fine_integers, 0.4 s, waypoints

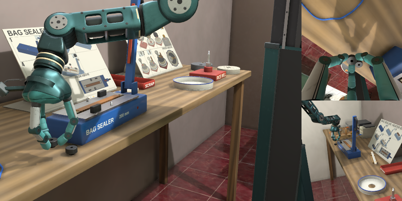R 564 -85 48, -1 0 -100, -71 -71 1, 21, tips 0 -19 152, 17 10 152, -16 9 151. Base. Camera 676 640 326, -42 -87 -26, -90 44 0
56425,-8477,4824,28978,-11997,-173,2090,0,-1868,15183,1660,959,15188,-1593,920,15073,0,0,0

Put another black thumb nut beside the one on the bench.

56837,-6684,1742,28741,-12643,19,650,0,-1568,14983,1260,759,14988,-1194,720,14873,2,1,4
